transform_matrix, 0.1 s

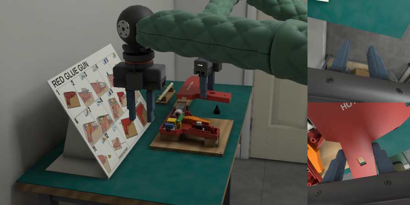R 623 -26 114, 0 -1 -100, -36 -93 1, 48. L 757 429 212, 0 0 -100, -99 13 0, 32. Base. Camera 574 1326 594, 16 -92 -36, -99 -16 -3
right matrix: 0.931 -0.364 -0.004 0.623 -0.364 -0.931 -0.006 -0.026 -0.002 0.007 -1.000 0.114; gripper: 0.048
left matrix: -0.131 -0.991 0.000 0.757 -0.991 0.131 0.001 0.429 -0.001 0.001 -1.000 0.212; gripper: 0.032
base: 0.000 0.000 0.000

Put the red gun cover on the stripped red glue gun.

right matrix: 0.932 -0.363 -0.001 0.636 -0.363 -0.932 -0.002 0.034 0.000 0.003 -1.000 0.119; gripper: 0.038
left matrix: -0.130 -0.991 -0.001 0.757 -0.991 0.130 0.001 0.429 -0.001 0.001 -1.000 0.212
